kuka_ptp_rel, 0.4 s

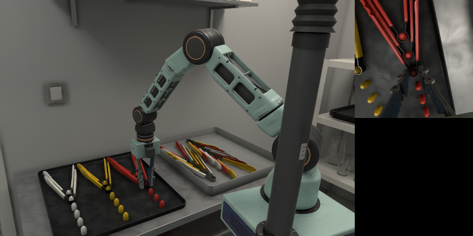R joints -36 46 -6 96 6 38 18, 480 270 35, 1 -1 -100, 15 -99 1, 25. Torso joints 425. Base. Camera -447 525 614, 88 -36 -31, -37 -93 3

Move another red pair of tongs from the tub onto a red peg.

PTP_REL {A1 0.11, A2 0.54, A3 0.09, A4 -0.23, A5 0.05, A6 -0.25, A7 -0.06}
GRIP(49.7)
